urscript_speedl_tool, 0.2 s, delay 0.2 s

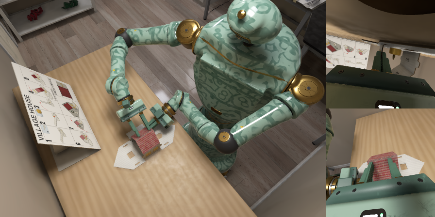R -87 818 391, 47 58 -67, -81 -1 -58, 40. L -82 898 432, -75 37 -55, 59 0 -81, 3. Base. Camera 931, 0 85 52, 100 0 0

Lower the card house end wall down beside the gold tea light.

speedl(in_tool([0.045, 0.037, -0.067, -0.09, -0.09, 0.17]), a=5) # right
rq_move(162) # right
speedl(in_tool([0.018, 0.015, -0.080, -0.01, 0.74, -0.10]), a=5) # left
rq_move(219) # left
set_base([0.000, 0.000, 0.00])
